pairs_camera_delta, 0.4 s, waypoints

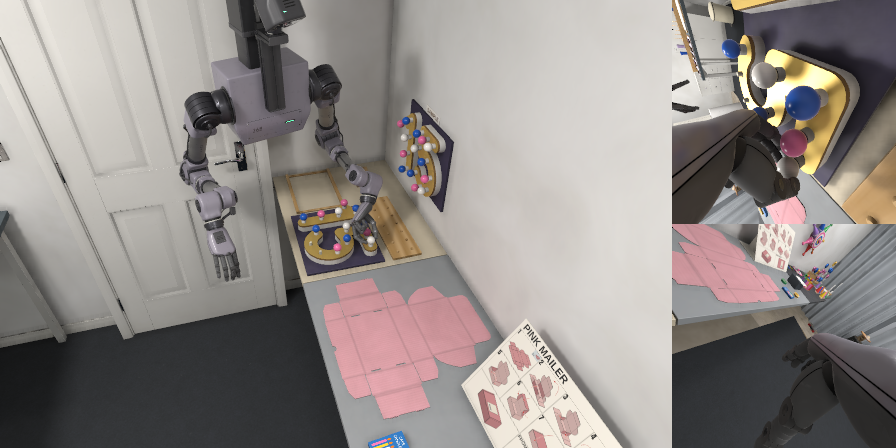R -366 141 1609, -8 81 58, 56 52 -65, 96, tips 15 -12 123, 26 105 124, 5 106 125, -16 106 122, -40 102 103. L 132 57 1841, 44 89 -15, 89 -45 -5, 28, tips 15 -24 124, 22 -66 125, 5 -66 125, -12 -42 56, -28 -39 51. Base. Camera 2082, -2 -78 -63

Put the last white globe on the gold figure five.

R: position x=+0 y=+0 z=+0 thumb thumb_x=+0 thumb_y=+0 thumb_z=+0 | L: position x=-1 y=-3 z=+0 rotation rx=+0.0 ry=-0.1 rz=+0.1 grip=+9 thumb thumb_x=+0 thumb_y=+3 thumb_z=+0 index index_x=+1 index_y=-7 index_z=+0 middle middle_x=+0 middle_y=-7 middle_z=+0 ring ring_x=+0 ring_y=+1 ring_z=+8 little little_x=+1 little_y=+2 little_z=+6 | base forward=+0 left=+0 turn_left=+0.0
